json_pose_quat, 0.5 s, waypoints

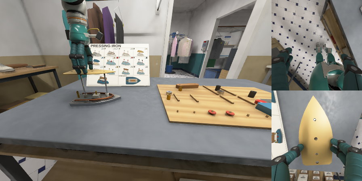R 564 -247 151, 0 1 -100, -68 73 1, 71, tips 0 -44 146, 12 44 147, -12 44 147. L 338 155 307, 0 0 -100, 0 -100 0, 126, tips 0 75 145, 12 -74 147, -12 -74 147. Base. Head -52 23. Camera 165 -73 211, 57 -72 -39, -78 -62 0
{"right": {"position": [0.564, -0.247, 0.151], "rotation": [0.002, -0.364, 0.931, 0.005], "gripper": 0.071, "thumb": [0.000, -0.044, 0.146], "index": [0.012, 0.044, 0.147], "middle": [-0.012, 0.044, 0.147]}, "left": {"position": [0.338, 0.155, 0.307], "rotation": [0.002, 1.000, 0.000, -0.001], "gripper": 0.126, "thumb": [0.000, 0.075, 0.145], "index": [0.012, -0.074, 0.147], "middle": [-0.012, -0.074, 0.147]}, "base": [0.000, 0.000, 0.000], "head": [-0.901, 0.401]}

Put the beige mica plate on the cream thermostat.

{"right": {"position": [0.563, -0.247, 0.106], "rotation": [-0.002, -0.364, 0.931, 0.004], "gripper": 0.056, "thumb": [0.000, -0.021, 0.142], "index": [0.012, 0.026, 0.145], "middle": [-0.012, 0.026, 0.145]}, "left": {"position": [0.338, 0.155, 0.308]}, "head": [-0.899, 0.400]}
